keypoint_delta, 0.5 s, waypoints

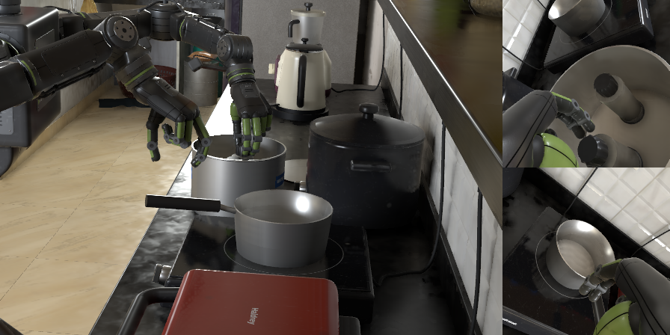R -110 417 1372, 0 100 0, 98 0 -19, 56, tips 15 11 124, 24 83 126, 7 82 126, -10 40 66, -22 39 60. L 6 508 1763, 0 100 1, -40 -1 92, 41, tips 15 -19 124, 24 -75 125, 7 -75 126, -10 -41 63, -22 -40 58. Base. Camera 635, 1 30 95, 100 -4 0

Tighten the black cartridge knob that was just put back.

R500500500496500501505500499t500499500i500500500m500500500r500500500l501500500 L500500500473500464529499535t500500500i501499500m500500500r500500502l501501502 B500500500
